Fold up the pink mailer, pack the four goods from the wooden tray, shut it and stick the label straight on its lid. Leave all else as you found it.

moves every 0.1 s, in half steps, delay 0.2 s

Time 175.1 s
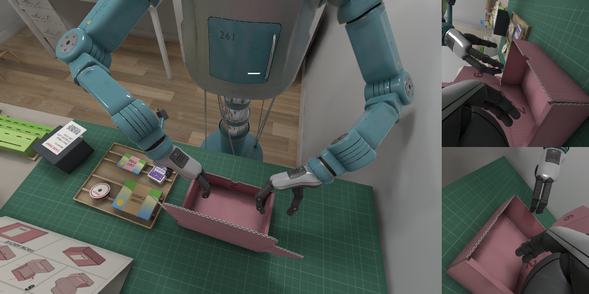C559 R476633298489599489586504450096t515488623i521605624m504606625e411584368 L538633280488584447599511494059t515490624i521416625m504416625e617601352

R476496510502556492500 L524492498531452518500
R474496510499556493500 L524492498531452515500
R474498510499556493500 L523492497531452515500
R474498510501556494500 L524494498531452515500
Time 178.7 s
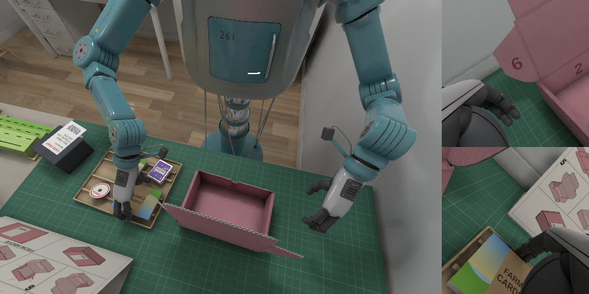C559 R438653293499600501468500405096t515492624i521604625m504605625e409596380 L555628281477597508531500595059t515491624i521416625m504416625e615605355

Rt500505500i500494500m500495500
Rt500503500i500495500m500495500
Rt500498500i501500500m500495500
Ri500502500m500499500
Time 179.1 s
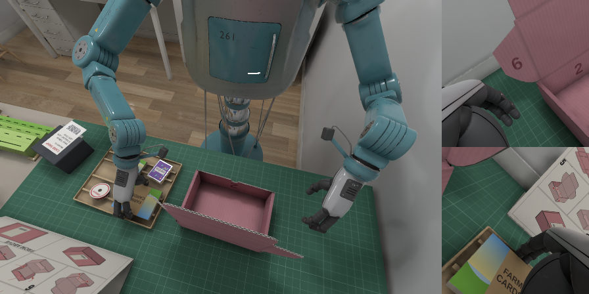C559 R438653293499600501468500405087t515497624i521599625m504599625e409596380 L555628281477597508531500595059t515491624i521416625m504416625e615605355

Rt500506501i500496501
Rt500512501i500492501m500499500
Rt500514501i500491501m500497500
R500496500m500496500
R500478500
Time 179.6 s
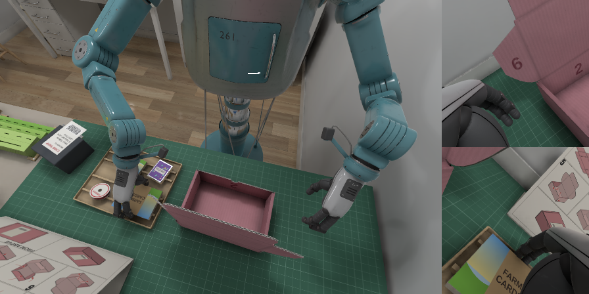C559 R438653293499600501468500405085t515499625i521598625m504599625e409596380 L555628281477597508531500595059t515491624i521416625m504416625e615605355

R501458498
R501446498t501511501
R500444500
R500462500
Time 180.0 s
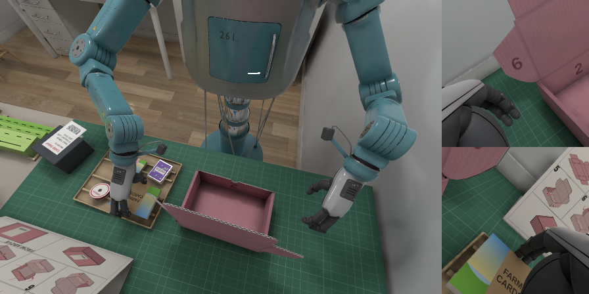C559 R438646293499600500467500405085t515499625i521598625m504599625e408594379 L555628281477597508531500595059t515491624i521416625m504416625e615605355

hold
hold
hold
R519486520
R538470542500498500500
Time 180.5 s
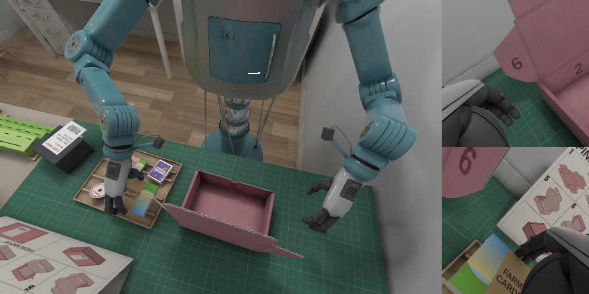C559 R438641293499600501468500405085t515499625i521598625m504599625e407592379 L555628281477597508531500595059t515491624i521416625m504416625e615605355

R555458558500496500500
R568456559
R588468531500498500500e526506469
R602482497
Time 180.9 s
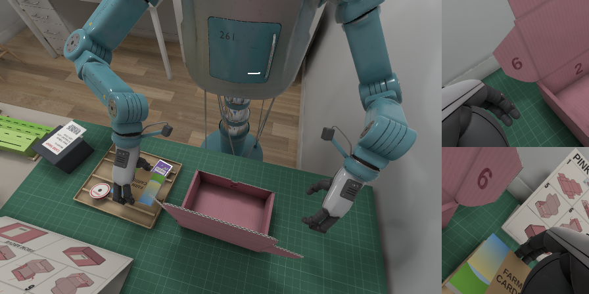C559 R446634302499600500469500405085t515499625i521598625m504599625e406592381 L555628281477597508531500595059t515491624i521416625m504416625e615605355

R610492472
R608498462
R606500458
R604500457e592498442
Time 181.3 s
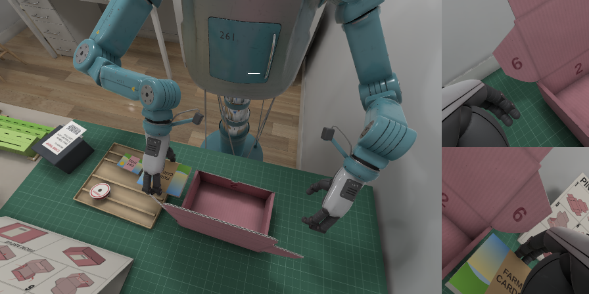C559 R471631300499600500470500405085t515499625i521598625m504599625e421596367 L555628281477597508531500595059t515491624i521416625m504416625e615605355

R606500458e594490447
R606502458500498500500
R606502458
R600502460
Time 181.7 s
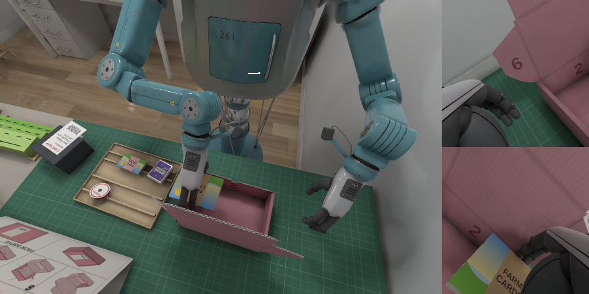C559 R493631291499600501470500405085t515499625i521598625m504599625e442595356 L555628281477597508531500595059t515491624i521416625m504416625e615605355

R586520465e587480480
R567542471e566478484
R537566484e535482490
R511582492t499511501e515490494
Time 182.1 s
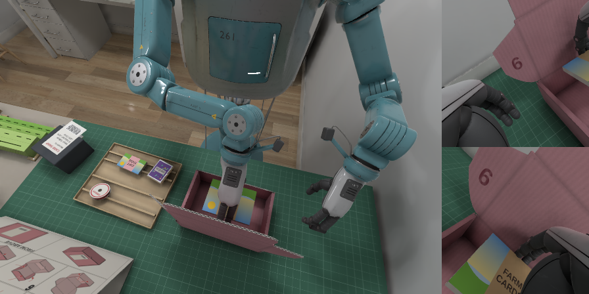C559 R512636283498600501470500405085t515499625i521598625m504599625e461590351 L556628281477597508531500595059t515491624i521416625m504416625e615605355

R499582497e506496497
R499570502e511504501
R499550502
R499534502
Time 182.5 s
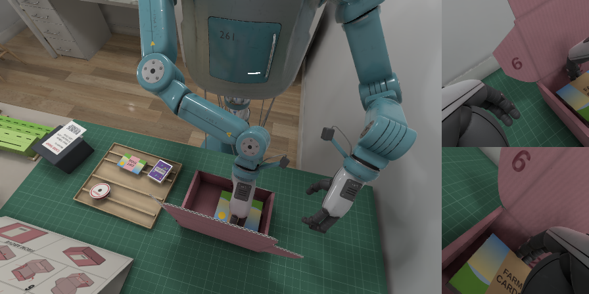C559 R514652282499600501470500405085t514499625i521598625m504599625e464589350 L555628281477597508531499595059t515491624i521416625m504416625e615605355

R499518502
L500500500
hold
hold
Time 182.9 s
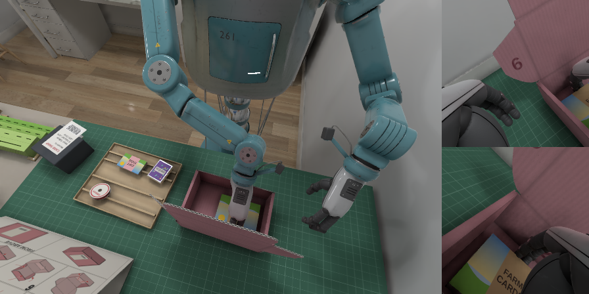C559 R514656282499600500470500405085t514498625i521598625m504598625e466591351 L555628281477597508531500595059t515491624i521416625m504416625e615605355

R500500500
Rt502511501i499492501
hold
hold
R500500500
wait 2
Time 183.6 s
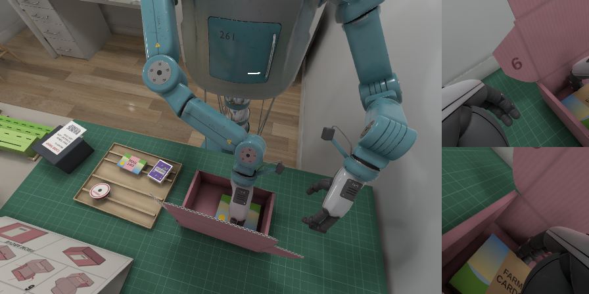C559 R514656282499600500470500405085t515498625i521597625m504598625e466590351 L555628281477597508531500595059t515491624i521416625m504416625e615605355

hold
Rt500508501i500495501m500498501
Rt500502500i500498500m500499500
Rt500499500i500501500m500501500
Rt500499500i500501500m500502500
Rt500499500i500502500
Rt500498500i500502500m500503500
Rt500495500i500504500m500506500
Rt500495500m500506500
hold
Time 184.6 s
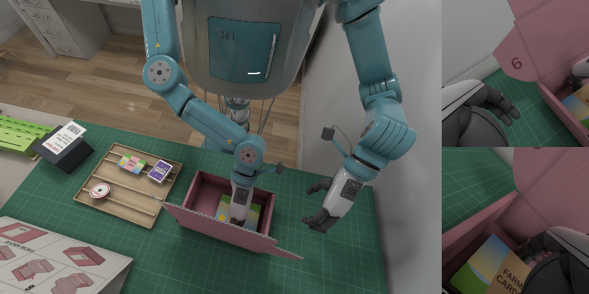C559 R514656282499600500470500405094t515494624i521602625m504603625e466590351 L555628281477597508531500595059t515491624i521416625m504416625e615605355

Rm500501500
R500496500t500499500m500498500
R500478500
R498454499
